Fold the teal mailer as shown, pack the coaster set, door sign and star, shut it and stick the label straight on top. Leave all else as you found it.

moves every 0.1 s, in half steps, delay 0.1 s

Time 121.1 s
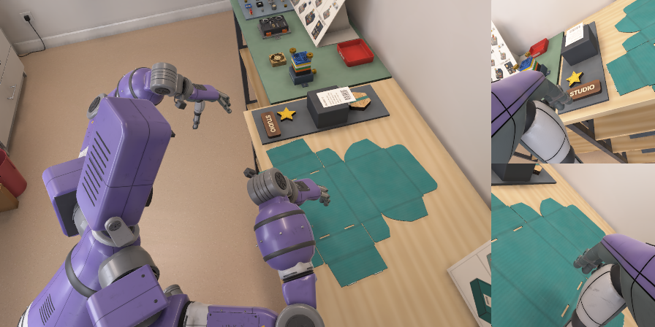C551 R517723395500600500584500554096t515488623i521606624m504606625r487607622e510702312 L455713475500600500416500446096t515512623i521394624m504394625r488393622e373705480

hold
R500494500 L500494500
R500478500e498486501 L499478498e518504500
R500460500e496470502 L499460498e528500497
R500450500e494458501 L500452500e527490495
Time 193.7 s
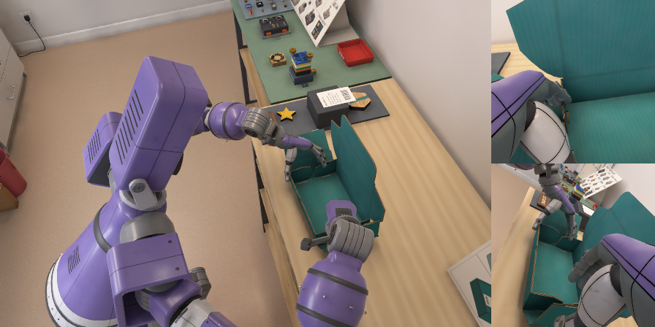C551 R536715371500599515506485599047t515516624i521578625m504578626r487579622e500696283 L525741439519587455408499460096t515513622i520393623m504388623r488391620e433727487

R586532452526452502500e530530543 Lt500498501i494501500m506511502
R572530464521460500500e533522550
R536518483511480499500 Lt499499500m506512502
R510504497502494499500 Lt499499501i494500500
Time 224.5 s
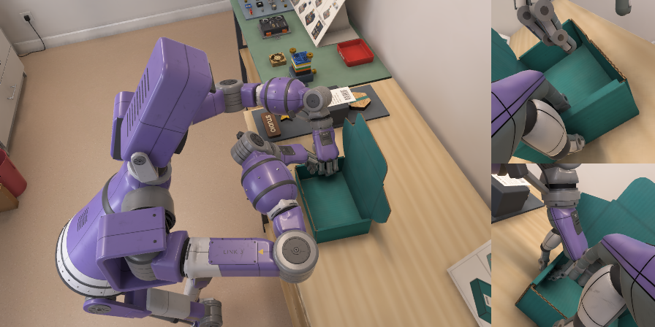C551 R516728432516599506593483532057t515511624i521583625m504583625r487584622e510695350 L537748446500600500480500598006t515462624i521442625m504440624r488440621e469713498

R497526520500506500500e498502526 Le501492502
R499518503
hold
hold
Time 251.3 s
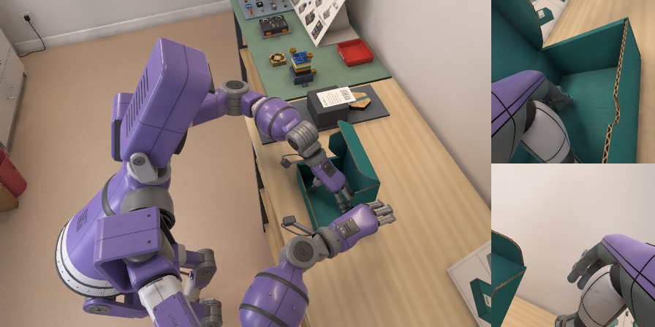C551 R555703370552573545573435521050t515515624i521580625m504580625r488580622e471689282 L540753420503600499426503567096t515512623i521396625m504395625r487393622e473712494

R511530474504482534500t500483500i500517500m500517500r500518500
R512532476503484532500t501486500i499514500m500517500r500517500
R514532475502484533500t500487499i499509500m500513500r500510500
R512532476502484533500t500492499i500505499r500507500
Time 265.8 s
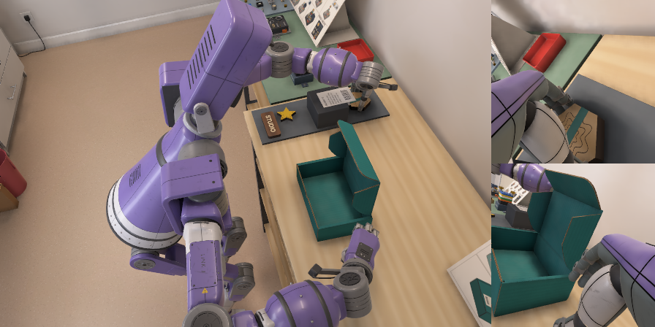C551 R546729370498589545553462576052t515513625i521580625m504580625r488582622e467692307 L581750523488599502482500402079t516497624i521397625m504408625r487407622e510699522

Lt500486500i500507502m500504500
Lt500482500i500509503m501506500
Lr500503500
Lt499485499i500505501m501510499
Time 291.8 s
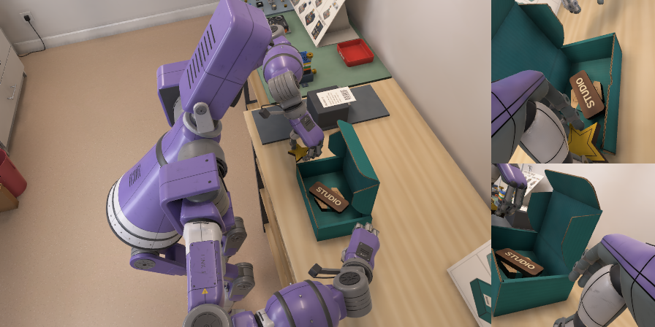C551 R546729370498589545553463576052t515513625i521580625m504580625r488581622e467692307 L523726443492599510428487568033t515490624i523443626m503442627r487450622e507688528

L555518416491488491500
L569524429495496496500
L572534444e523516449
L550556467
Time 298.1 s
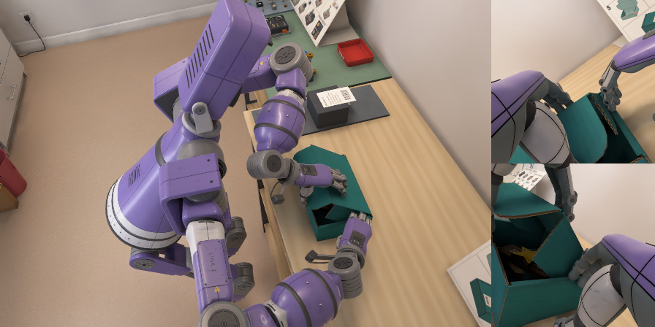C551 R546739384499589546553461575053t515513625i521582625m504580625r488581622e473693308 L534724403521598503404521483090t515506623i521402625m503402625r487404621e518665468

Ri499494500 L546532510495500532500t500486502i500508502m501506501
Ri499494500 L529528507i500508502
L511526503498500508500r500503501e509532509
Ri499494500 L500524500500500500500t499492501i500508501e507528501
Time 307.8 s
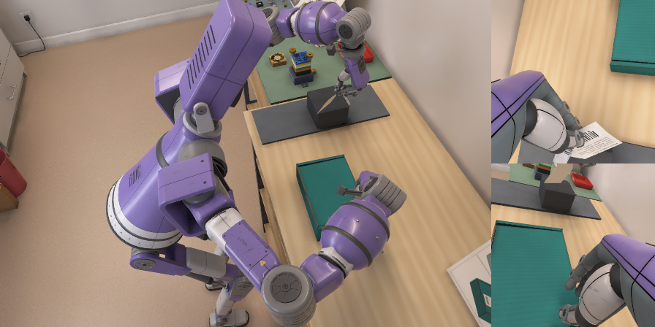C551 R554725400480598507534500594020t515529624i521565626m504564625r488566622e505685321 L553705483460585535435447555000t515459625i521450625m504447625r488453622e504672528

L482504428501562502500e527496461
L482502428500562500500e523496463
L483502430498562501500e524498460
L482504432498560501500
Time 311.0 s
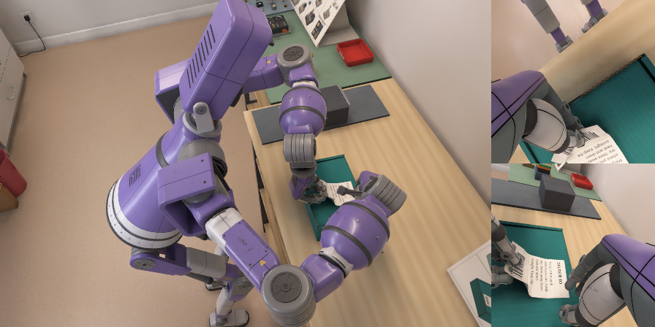C551 R554725400480598507534500594020t515529624i521565626m504564625r488566622e505684321 L532730413569571512570430512000t516460625i521450625m504448624r488453622e521674479

L521464505500498500500e495478507
L513470502500492500500
L500490496502486499500
L492510493502488499500
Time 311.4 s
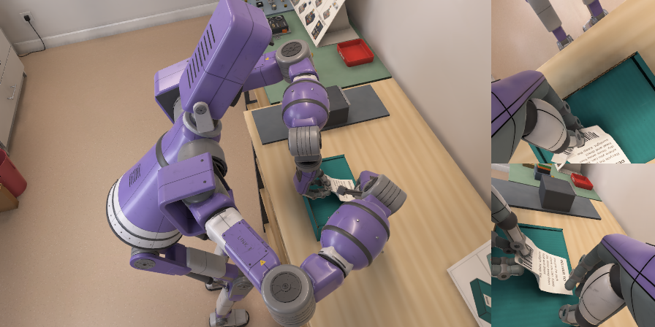C551 R554725400480598507534500594020t515529624i521565626m504564625r488566622e505684321 L535725414569571515569430515000t516460625i521450625m504448624r488453622e520671479

L488522495
L486528496
L487526498
L493516499
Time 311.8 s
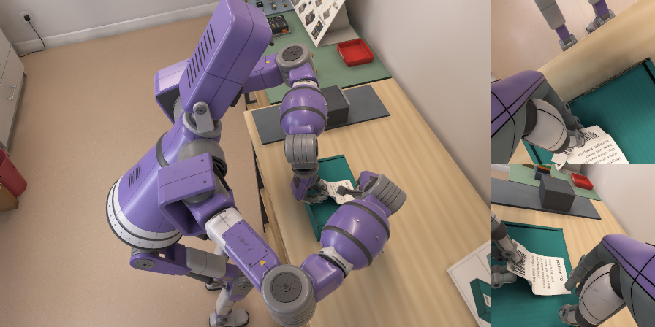C551 R554725400480598507534500594020t515529624i521565626m504564625r488566622e505684321 L532729413568571518568429517000t516460625i521450625m504448624r488453622e521672477

hold
hold
hold
R496506514500484496500
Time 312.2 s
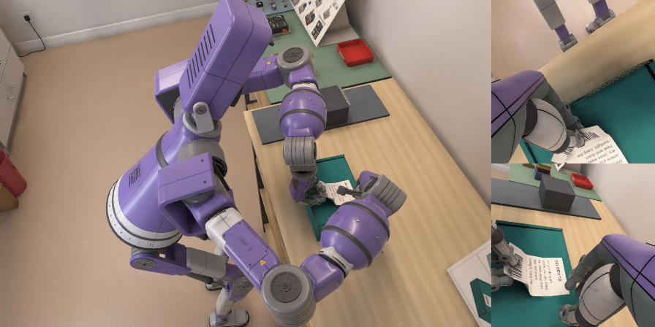C551 R554725400480598507534500594020t515529624i521565626m504564625r488566622e505684321 L532731413568571518568429517000t516460625i521450625m504448624r488453622e521673477

R491514530499470489500
R488516538498466488500 L500500500
R488516538498466488500
R489516535498466488500
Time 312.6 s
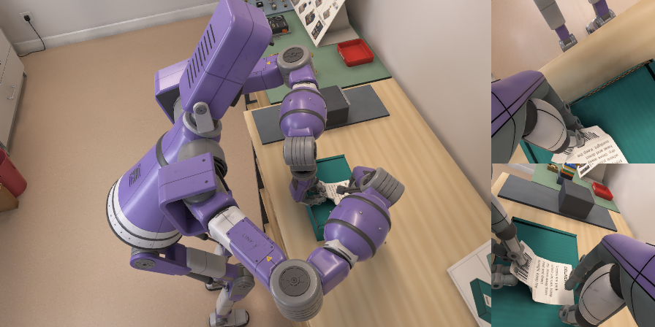C551 R552727406486599503515499599020t515529624i521565626m504564625r488566622e509685324 L532731413568571518569429517000t516460625i521450625m504448624r488453622e521673477

R490518532499468489500
R491520530499480494500
R492522527
R495522516
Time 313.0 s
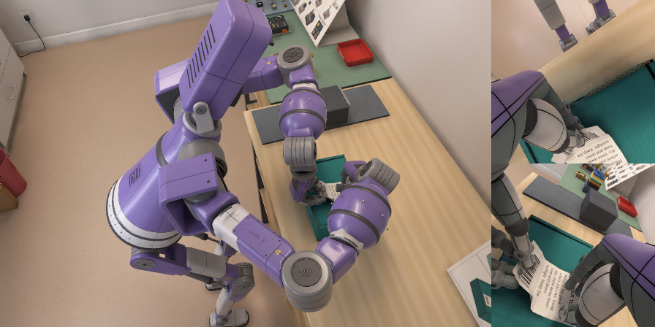C551 R551731412493600499496500600020t515529624i521565626m504564625r488566622e515686329 L532731413568571518569429517000t516460625i521450625m504448624r488453622e521673477

R498518505
R500514500
R500512500
R500514500
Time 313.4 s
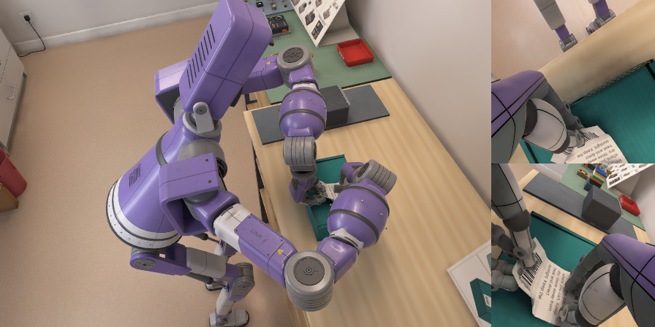C551 R550735414492600500497500600020t515529624i521565626m504564625r488566622e516687330 L532731413568571518568429517000t516460625i521450625m504448624r488453622e521673477

R499516498m500501501
R501516497500500500500 L500500500
Rm500503502 Lt502486495i500503499m500503498
Lt501495499i500501500m500501500
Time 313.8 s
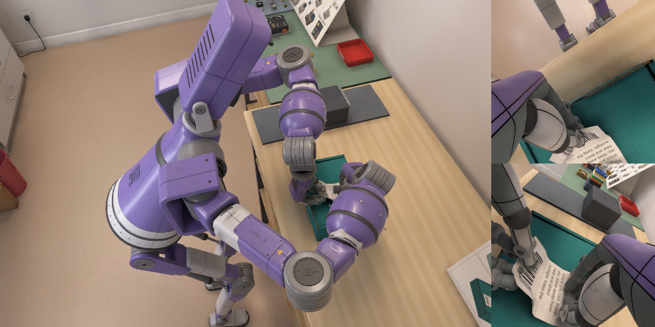C551 R550735414493600500497499600020t515529624i521565626m504563624r488566622e515688329 L531731413569571518568429517000t516460625i521450626m504448624r488453622e521673477

Ri500500499 Lt500501500i500499500m500499500r500499500
Rt500499500m500504502 Lt500501500i500499500m500499500r500498500
Lt500502500i500498501m500498500r500497500
Lt500502500i500494502m500497500r500497500
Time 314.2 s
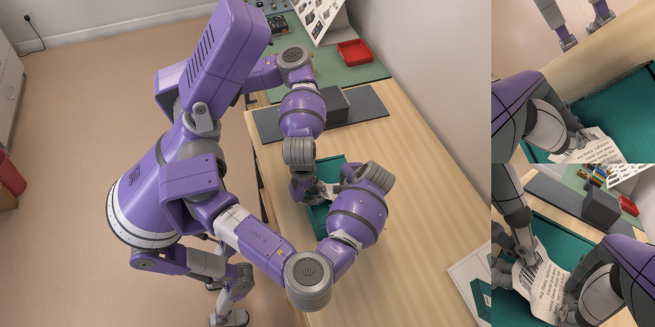C551 R550735414494600500497500600020t515529624i521564625m504563624r488566622e515688329 L531731413568571518568429517000t515462625i521450626m504447624r488452622e521673477

R499516498i500500501m500505503 Lt500505499i500491500m500494500r500493500
Lt500509499i500490498m500489500r500488500
Lt500509499i500483498m500488500r500490500
Rm500506504 Li499484497m500492501r500491500
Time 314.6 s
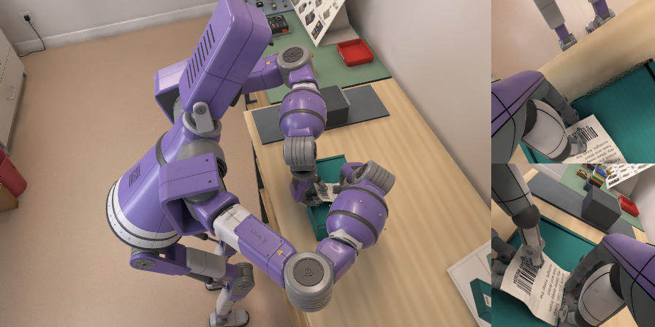C551 R550735414494600500497499600020t515529624i521564626m504563624r488566622e515688329 L532731413569570518568429517014t515468625i521440625m504438624r488441621e521673477

Rm500507504 Li499487498m500498501r500494500
Ri500501500
Rm499508504 Li500497500
L494500497i501506502m501501500
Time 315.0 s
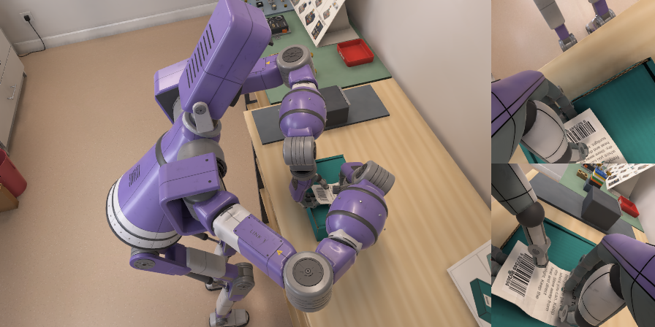C551 R550735414494600501496499600020t515529624i521564626m505563624r488566622e515688329 L532731413569570518568429517028t515473624i520425623m504434626r488434621e521673477

Rm499509504 L488500495i501508502
L484500495m500500499
Rt499499501m499510504 L481498494
L476498493
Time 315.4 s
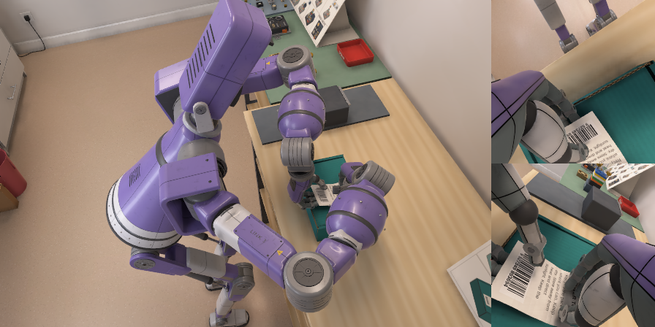C551 R550735414494600501496499600020t515529624i521565626m504563624r488566622e515688329 L530731412569570519568429518024t515473624i521433625m504435626r488434621e521673476

Rm499511505 L478498493i500501500
L482502496
L479500495
Rm499511504 L465492494e495486487
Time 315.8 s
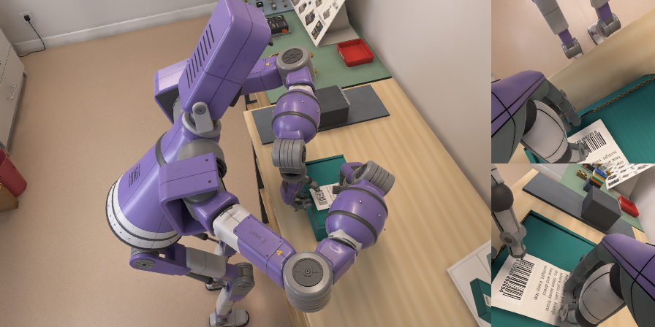C551 R550735414494600501497499600019t515530625i521565626m504563625r488566622e515688329 L525730411569571518568429517024t515473624i521434625m504434625r488434621e521673475

L450482495e493478488
R501518497t499497500m499512504 L446470506e490466498
R501516497 L452460525498498501500t500503500i500496500m500496500r500496500e483446516
R498502496 L474464557496482505500t500509500i500491500m500491500r500490500e486454555
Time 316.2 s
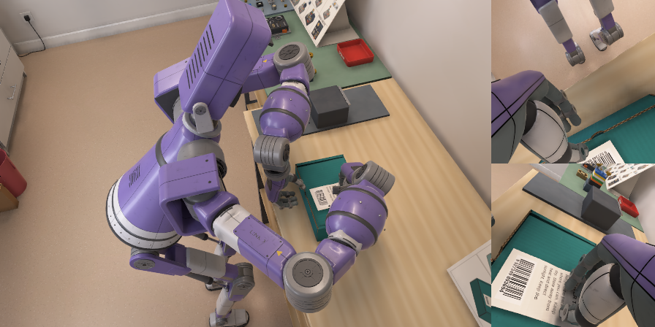C551 R550735414494600501497499600019t515530624i521565626m504564625r488566622e515688329 L514726411569570518568429517024t515473624i521434625m504434625r488434621e519668473

R489490497t500497500m500512505 L493470585496466509500t500514500i500486500m500486500r500486500e491476586
R467492497t501500500 L503478600495460512500t500517500i500484500m500484500r500484500e491494607
R449500493t501501500m500504502 L503476603494458510500t500517500i500483500m500483500r500485500
R460508492m500494498 L502476601494458510500t500518500i500483500m500483500r500483500
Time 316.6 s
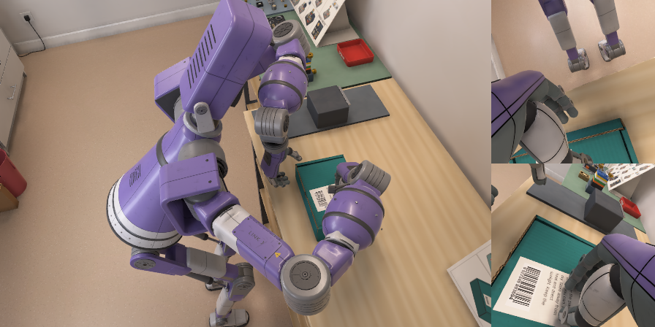C551 R546734413493600500496500600028t515527624i521565626m504575629r488566622e514687328 L512720430559575530566434536057t515489624i521417625m504417625r488416622e517662489

R482512496t500501500m500491498 L502476601495456512500t500515500i500486500m500482500r500486500
R499518498m501490497 L504476602495456512500t500515498i500486499m500485500r500487500e455506612
R502520499m501492497 L503478596494460510500e448506602
R500520496m501492497 L501486558497476506500t500505499r500494500
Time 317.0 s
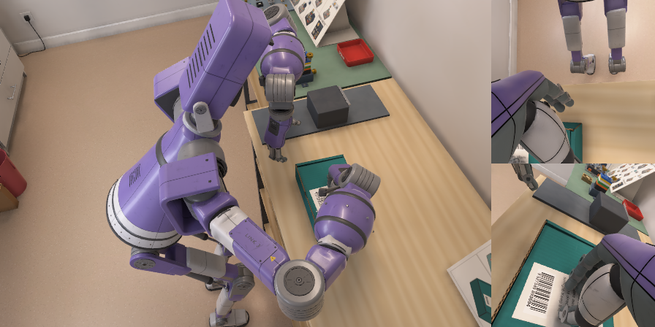C551 R542735413494600501496499600024t515528625i521565626m504569626r488566622e511688325 L512714452541581542556441559096t515509624i521396625m504395625r488398622e510663514

R499514494m500494498 L501496520
R497500495
R490488494i500499500m500499501
R465488494m500502501
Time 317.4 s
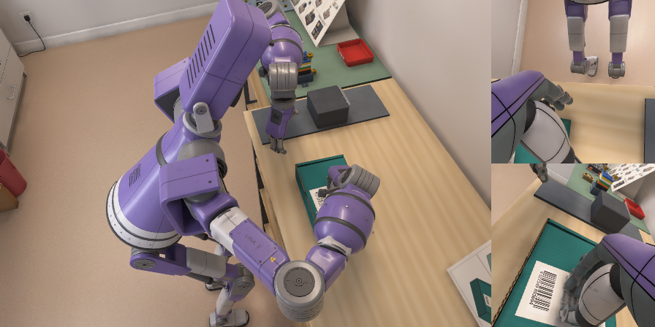C551 R541735412493600500497500600019t515529624i521565626m504561624r488566622e511688325 L512713457537582543553443563096t515512623i521395624m504394625r487393622e505664522

R445496491m500503501
R457506491
R482512496
R498516501
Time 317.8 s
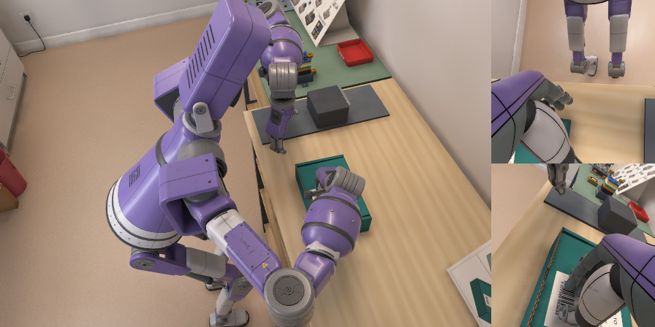C551 R533735410493600500497500600021t515529624i521565626m504564625r488566622e506688321 L512713457537582544553443563096t515512623i521395624m504394625r487393622e505664522

R501516502
hold
Rm499502502
hold
R501512497
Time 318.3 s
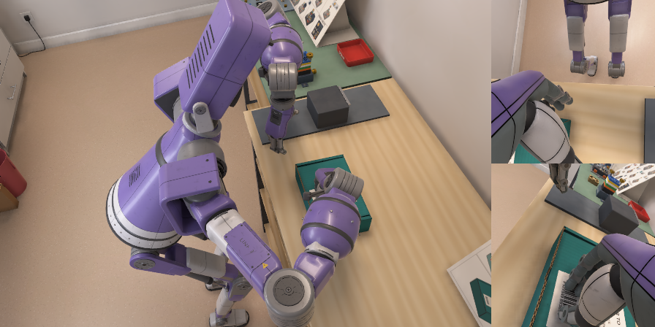C551 R532736411493600500497500600021t515528624i521564626m504563624r488566622e506689321 L512713457537582544553443563096t515512623i521395624m504394625r487393622e505664522

Rt501501500m500503502
hold
Rm500504502
Rt501501500
R502492495t501495500i500506500m500510503r500505500e500490500 L507496512496486502500
R504456486498502501500t501488500i500511500m500518502r500510500e490482494 L515492533487464505500
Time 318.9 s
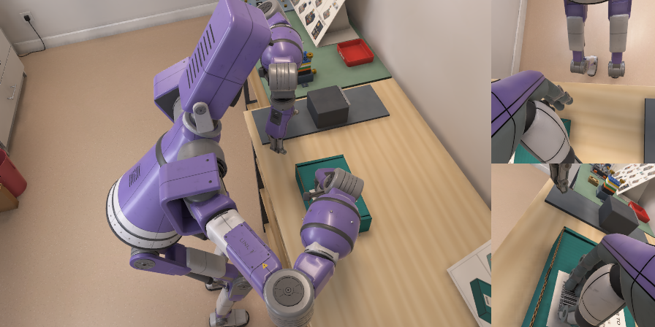C551 R532736411494600500496499600021t515529624i521565626m504563624r488566622e506689321 L512713457537582544553443563096t515512623i521395624m504394625r487393622e505664522

R510432468499510498500t500484500i500515500m500520500r500514500e474482482 L518488547478448505500
R515438442499522498500t500483500i500517500m500515499r500515500e448488471 L519486553476442506500
R518454418498530496500t499483500i500517500m500513499r500518500 L519486553476440506500
R520462410498532496500t500483500i500517500m500513500r500517500 L519486553476440506500
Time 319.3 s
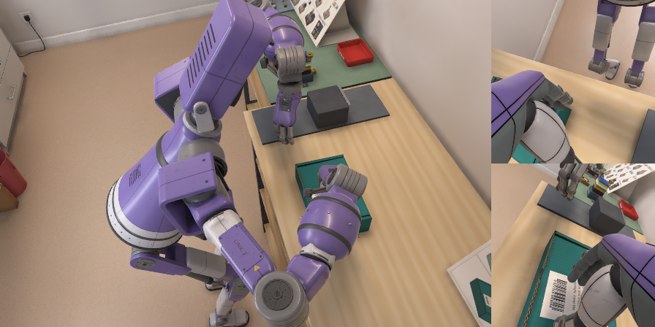C551 R534725404494600500504500600055t515513625i521581626m504585626r487580622e500686318 L514711465520589541531454584096t515512623i521395624m504394625r487393622e496667534

R521464412500530496500t500483499i500517499m500515499r500517499 L518486551478442505500
R523466411500530496500t500486498i500513498m500513499r500514499 L520488555477440508500e431520550
R521466412498530496500 L515490542482456505500
R520466410498530496500 L507496521492478502500
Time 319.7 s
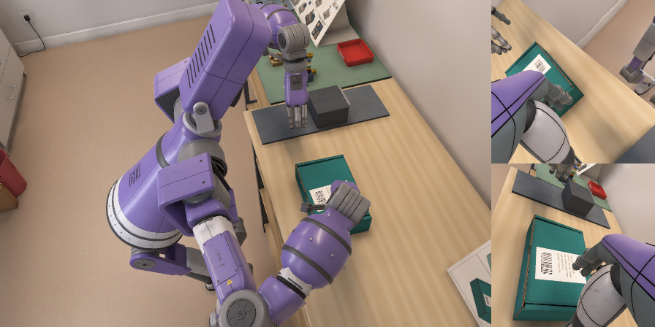C551 R539717385498600501527499596096t515492624i521603625m504603625r487603622e485687311 L518709476499596529492471595096t515512623i521395624m504394625r487393622e482673546

R515476431498524496500
R509488466r500501500
hold
hold
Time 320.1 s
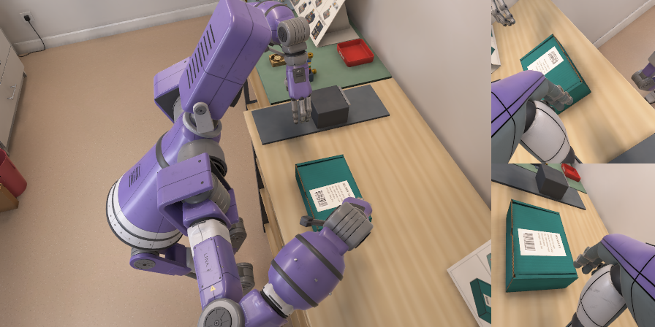C551 R542712371500600501543499591096t515488623i521605624m504606625r487606621e477689309 L518708478495597525483474595096t515512623i521395624m504394625r487393622e479674548

hold
hold
hold
hold
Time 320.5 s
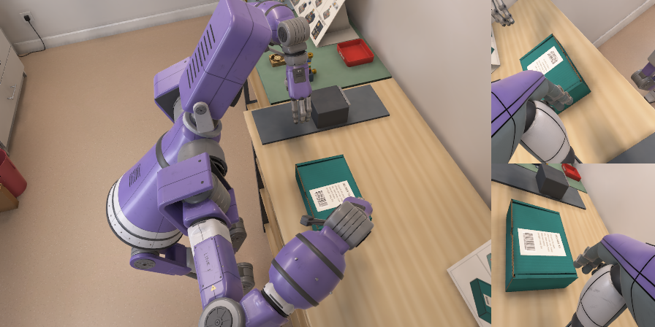C551 R542712371500600500542500591096t515488623i521605624m504606625r487607621e477689309 L518708479496597526483474595096t515512623i521395624m504394625r487393622e479674548

hold
hold
hold
hold
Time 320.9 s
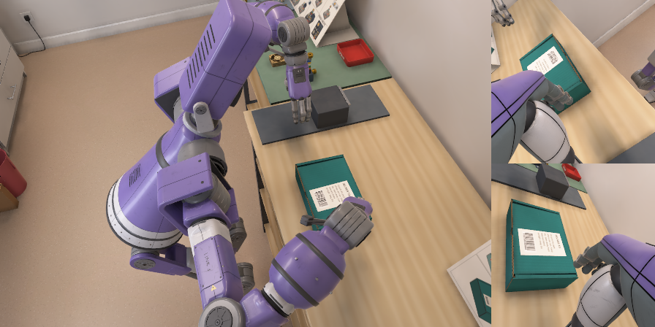C551 R542712371500600500542500591096t515488623i521605624m504606625r487607621e477689309 L518708479496597526483474595096t515512623i521395624m504394625r487393622e479674548

hold
hold
hold
hold
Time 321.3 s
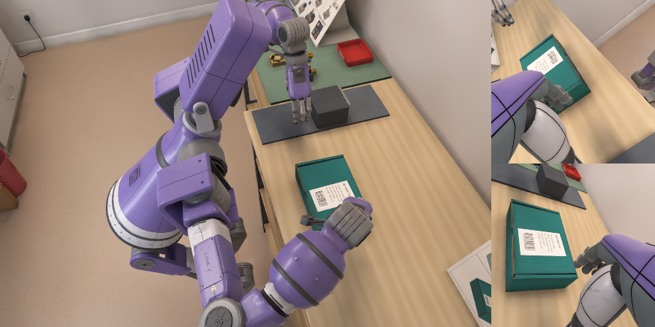C551 R542712371500600500542500591096t515488623i521605624m504606625r487607621e477689309 L518708479496597526483474595096t515512623i521395624m504394625r487393622e479674548

done
